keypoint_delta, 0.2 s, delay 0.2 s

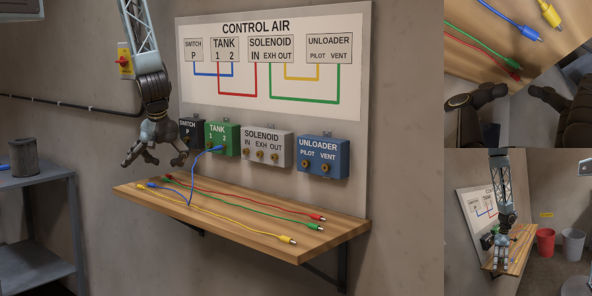R -192 382 1530, 3 92 39, -97 -6 21, 36, tips 0 -30 158, 30 123 158, 0 29 160, -30 125 157. Camera 433, -1 21 98, 100 3 0

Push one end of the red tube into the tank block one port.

R508497505497501497497499499t500500500i500502499m500500500r500500500
